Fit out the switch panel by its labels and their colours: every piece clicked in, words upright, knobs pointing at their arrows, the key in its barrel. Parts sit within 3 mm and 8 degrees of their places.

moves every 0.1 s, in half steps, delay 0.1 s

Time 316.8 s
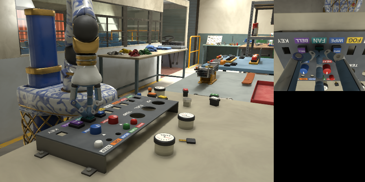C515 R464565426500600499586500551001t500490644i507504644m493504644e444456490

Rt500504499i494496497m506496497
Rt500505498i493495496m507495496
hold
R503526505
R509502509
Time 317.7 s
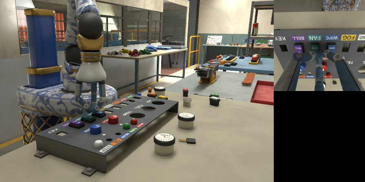C515 R469562430500600500587500550000t500491644i506503644m493503644e445455494

R596494579500524500500t500481501i519511502m481511502
R599496584502532499500
R599500584502538499500
R601500583500540497500
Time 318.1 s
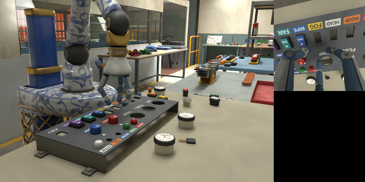C515 R488560446499600500594501534044t500469646i526515646m474515646e450452502

R598500582500540497500
R599500584502542499500
R598500582500542500500
R601500583500540500500
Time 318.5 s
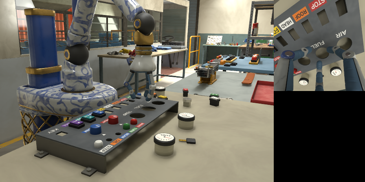C515 R506560462500600500600500508047t500468646i527516646m472516646e457452508

R599500584500540497500
R599500584500542497500
R599500584500542497500
R598504582500538497500
